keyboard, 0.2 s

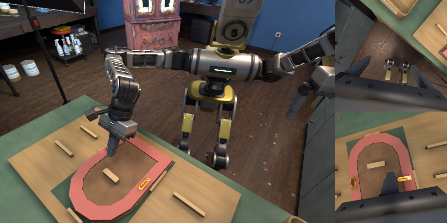R -158 450 331, -25 90 -36, -81 1 58, 0. L 374 266 309, 0 100 0, -98 0 19, 110. Base. Camera 1333, 3 64 77, 100 -4 0

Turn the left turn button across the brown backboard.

R> d31 r5 s31
